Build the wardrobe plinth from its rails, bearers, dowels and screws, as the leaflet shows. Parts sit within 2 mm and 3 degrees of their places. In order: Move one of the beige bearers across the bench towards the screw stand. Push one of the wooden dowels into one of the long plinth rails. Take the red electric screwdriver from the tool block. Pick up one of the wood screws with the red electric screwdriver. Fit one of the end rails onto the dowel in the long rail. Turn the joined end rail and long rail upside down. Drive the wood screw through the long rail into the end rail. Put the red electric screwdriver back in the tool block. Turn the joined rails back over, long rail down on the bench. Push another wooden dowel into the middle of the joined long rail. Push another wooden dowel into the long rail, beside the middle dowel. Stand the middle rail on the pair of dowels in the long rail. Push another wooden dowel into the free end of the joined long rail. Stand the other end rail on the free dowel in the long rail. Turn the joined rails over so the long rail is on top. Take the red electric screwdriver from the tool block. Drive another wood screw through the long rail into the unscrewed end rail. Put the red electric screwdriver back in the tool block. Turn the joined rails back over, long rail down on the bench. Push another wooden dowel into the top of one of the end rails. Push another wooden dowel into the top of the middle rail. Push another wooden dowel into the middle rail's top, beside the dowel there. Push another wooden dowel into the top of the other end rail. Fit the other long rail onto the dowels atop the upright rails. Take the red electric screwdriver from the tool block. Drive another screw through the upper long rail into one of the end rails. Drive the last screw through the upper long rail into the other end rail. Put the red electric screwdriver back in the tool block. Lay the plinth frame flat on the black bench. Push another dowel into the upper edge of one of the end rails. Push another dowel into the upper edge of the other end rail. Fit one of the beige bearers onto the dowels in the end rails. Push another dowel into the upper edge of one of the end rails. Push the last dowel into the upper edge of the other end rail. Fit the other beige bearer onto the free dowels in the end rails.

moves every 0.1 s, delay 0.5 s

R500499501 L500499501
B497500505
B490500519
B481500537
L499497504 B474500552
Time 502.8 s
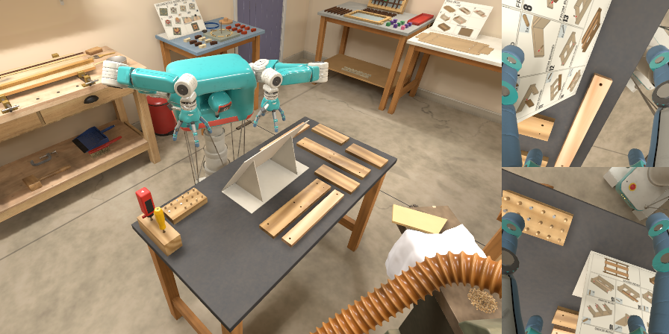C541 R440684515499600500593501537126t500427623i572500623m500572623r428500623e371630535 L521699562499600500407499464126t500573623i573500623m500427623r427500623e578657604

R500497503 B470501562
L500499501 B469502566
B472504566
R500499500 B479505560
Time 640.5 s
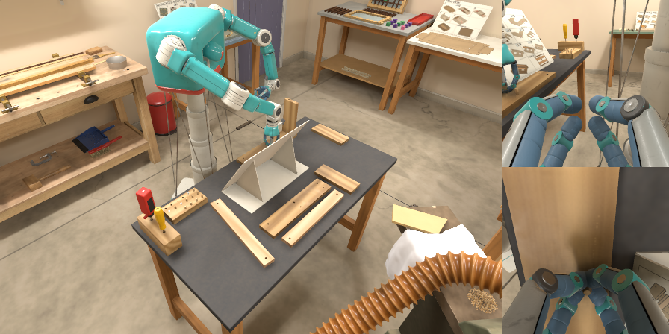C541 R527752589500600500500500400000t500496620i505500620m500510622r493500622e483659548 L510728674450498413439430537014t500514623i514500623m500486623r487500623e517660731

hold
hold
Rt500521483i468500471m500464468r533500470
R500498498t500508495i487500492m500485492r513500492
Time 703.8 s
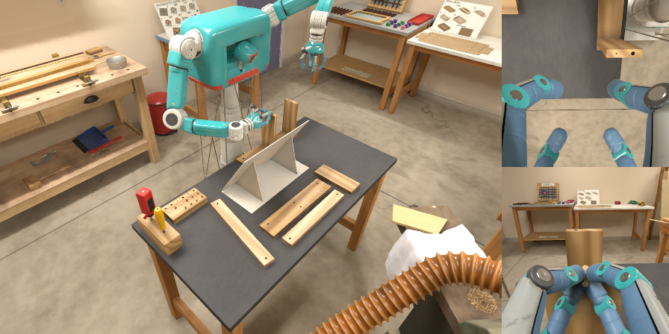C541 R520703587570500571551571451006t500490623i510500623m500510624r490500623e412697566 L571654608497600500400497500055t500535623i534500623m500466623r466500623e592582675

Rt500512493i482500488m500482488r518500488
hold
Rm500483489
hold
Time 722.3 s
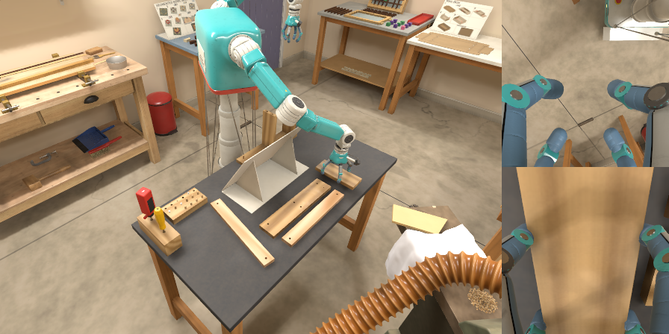C541 R600741531500600500400500493108t500439624i561500624m500561624r439500624e537653516 L558655709499600498451497413055t500535623i534500623m500466623r466500623e509583759

R500432500500480500500
R500433500500480500500
R500438500500481500500
R500451500500485500500
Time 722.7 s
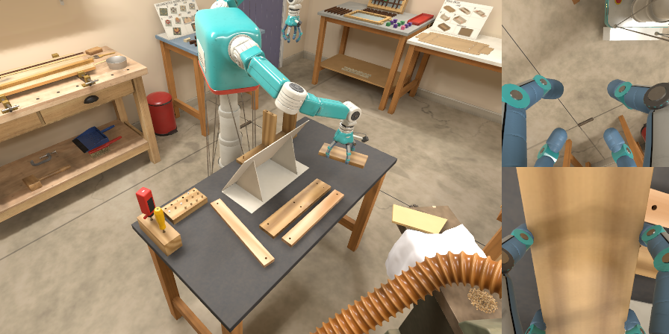C541 R600716530500600499405500468108t500439624i561500624m500561624r439500624e535639510 L558655709498600498451497413055t500535623i534500623m500466623r466500623e509583759

R500465499500490500500
R500481499
R499493500501499501500
hold
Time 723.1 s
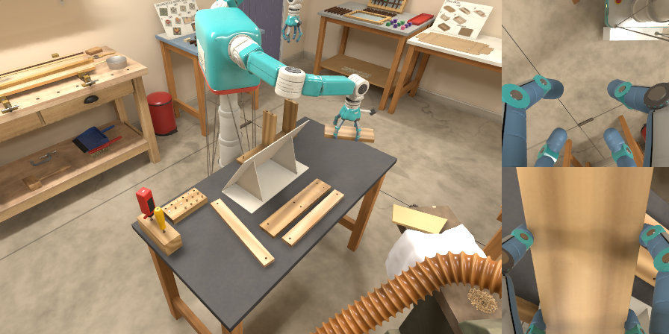C541 R600684531501600500422500438108t500439624i561500624m500561624r439500624e532620508 L557655709499600498451497413055t500535623i534500623m500466623r466500623e509583759

R499498500500500500500
B499500500
B490500500
B475500500
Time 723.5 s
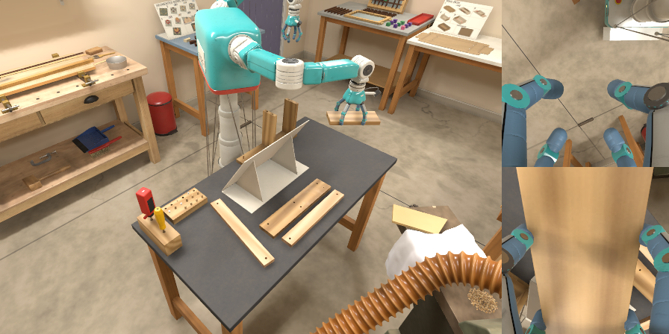C541 R601672530500600499430500428108t500439624i561500624m500560624r439500624e532617508 L557655709499600498451497413055t500535623i534500623m500466623r466500623e509583759

B462499505
B456498508
R497497500500500499500 B459498507
B469498506
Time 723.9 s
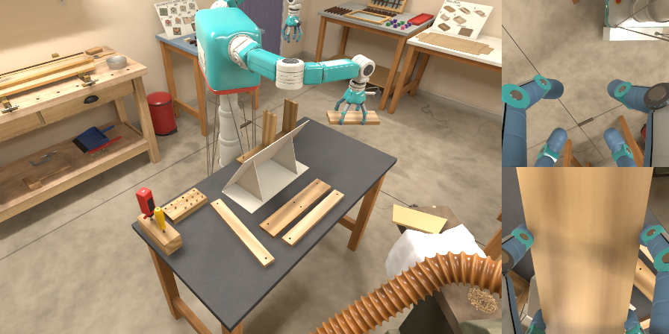C541 R600672530499600500430500428108t500439624i561500624m500560624r439500624e529617507 L558655708498600498450497413055t500535623i534500623m500466623r466500623e509583759

B483498504
Ri439499485m499439484r562499484 B491498496
Ri439499485m499439484r562499484 B489498483
Ri439499485m499439484r562499484 B482499465
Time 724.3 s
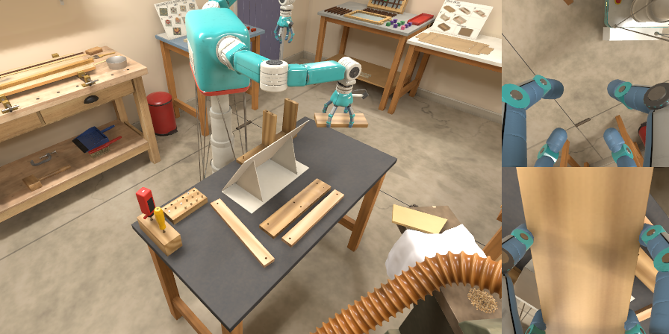C541 R581671524500600500430500429108t500439624i561500624m500560624r439500624e512617503 L540654703499600498450498414055t500535623i534500623m500466623r466500623e492583754

R492496496i439499485m499439484r563499484 L493496497 B475498450
Ri439499485m499439484r563499484 B470497440
R498497499i439499485m498439484r563499484 L500499500 B466497424
Ri439499485m498439484r563499484 L502500500500501500500 B463498411
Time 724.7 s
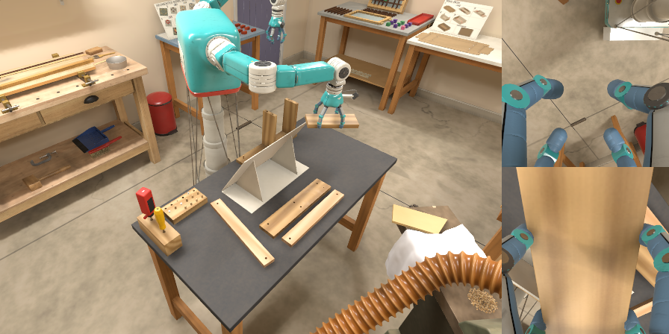C541 R577672524500600500430500429108t500439624i561500624m500560624r439500624e505617501 L536655702498600498450497414055t500535623i534500623m500466623r466500623e487583753

R499499499i439499485m498439484r563499484 L500499499 B461497404
Ri439499485m498439484r563499484 L498498499 B460496403
Ri439499485m498439484r563499484 B462494405
Ri439499485m498439484r563499484 B465493408
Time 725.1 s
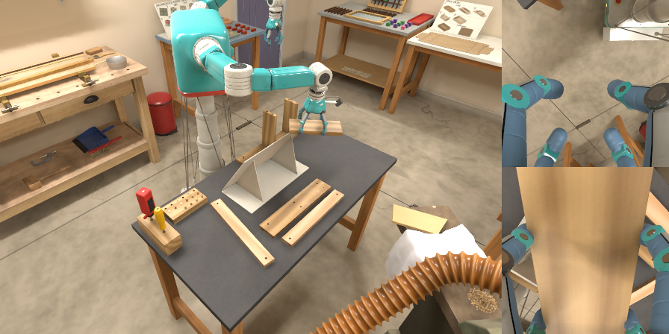C541 R550672508500600500422500437108t500439624i561500624m500560624r439500624e474617493 L529654690498600498441497420055t500535623i534500623m500466623r466500623e488583745

Ri439499485m498439484r563499484 B470492414
R501498500i439499485m498439484r563499484 B476492425
Ri439499485m498439484r563499484 L500499502 B482490438
Ri439499485m498439484r563499484 B490489454
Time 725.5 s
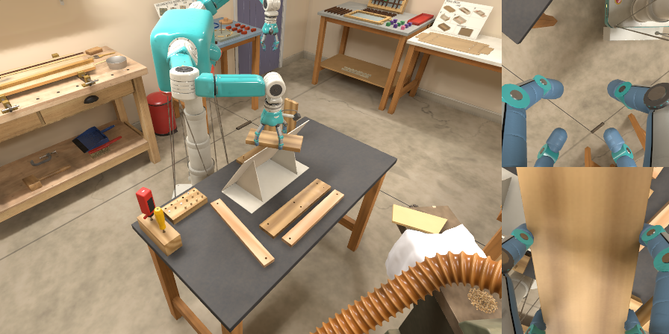C541 R506672489500600500412500453108t500439624i561500624m500560624r439500624e429616489 L521654671498600498425497433055t500535623i534500623m500466623r466500623e492583733

R502499500i439499485m498439484r563499484
R503499499i439499485m498439484r563499484 L501500500
R504498502i439499485m498439484r563499484 L501500503500499500500
Ri439499485m498439484r563499484
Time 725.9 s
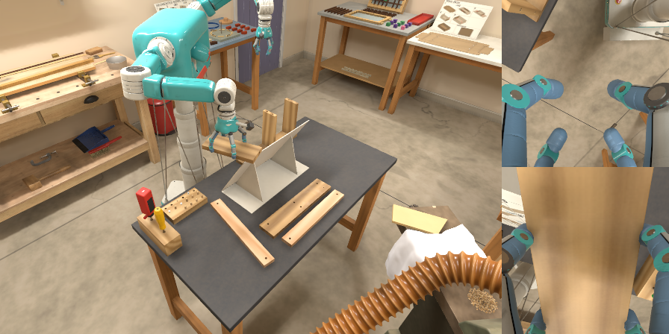C541 R471672479500600500405500467108t500439624i561500624m500560624r439500624e398616491 L514654657498600499416498446055t500535623i534500623m500466623r466500623e496583723

Ri439499485m498439484r563499484
R498499500i439498485m498439484r563499484
Ri439498485m498439484r563499484
Ri439498485m498439484r563498484
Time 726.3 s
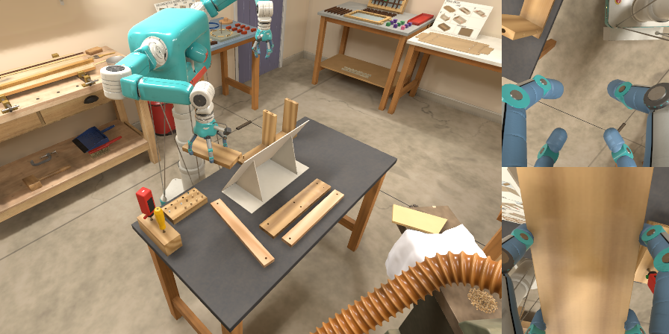C541 R461672475500600500403500474108t500439624i561500624m500560624r439500624e390617492 L516655650498600499413497451055t500535623i534500623m500466623r466500623e500583719

Ri439498485m498439484r563498484
Ri439498485m498439484r563498484 B500500500
R503495506502496498500i439498485m498439484r563498484
R511491515505491497500i439498485m498439484r563498484
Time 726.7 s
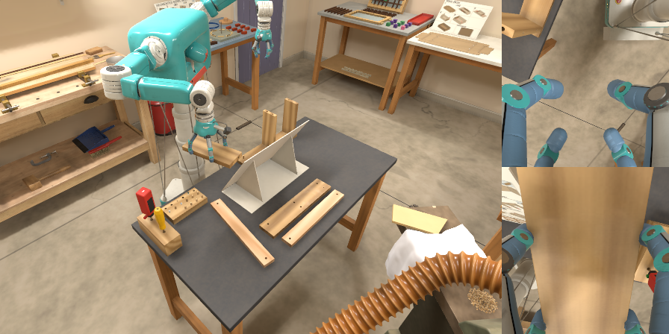C541 R461672476500600500403500474108t500439624i561500624m500560624r439500624e390617492 L515655651498600499413498451055t500535623i534500623m500466623r466500623e500583719

R516486528509485494500i439498485m497439484r563498484
R521481537512479492500i439498485m497439484r563498484
R524482542514476490500i439498485m497439484r563498484
R526486545515475487500i439498485m497439484r563498484
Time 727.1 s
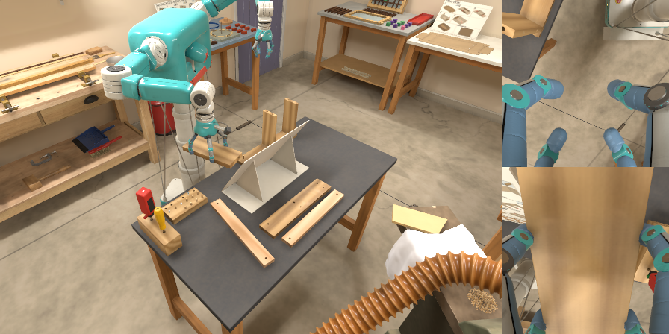C541 R461672476500600500403500474108t500439624i561500624m500560624r439500624e391617491 L515654651498600499413498451055t500535623i534500623m500466623r466500623e500583719

R523493546515475485500i439498485m497439484r563498484
R519499547516476484500i439498485m497439484r563498484
R516503547516479482500i439498485m497439484r563498484
R516506547516481480500i439498485m497439484r563498484
